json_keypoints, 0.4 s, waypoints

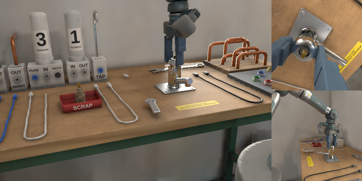R 512 152 111, -6 -3 -100, -93 -36 6, 47. Camera -399 479 360, 92 -16 -35, -19 -98 -3
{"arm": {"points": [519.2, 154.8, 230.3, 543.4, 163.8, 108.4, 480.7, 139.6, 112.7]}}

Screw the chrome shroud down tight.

{"arm": {"points": [521.6, 170.0, 229.9, 540.6, 158.3, 108.5, 488.8, 183.9, 111.7]}}
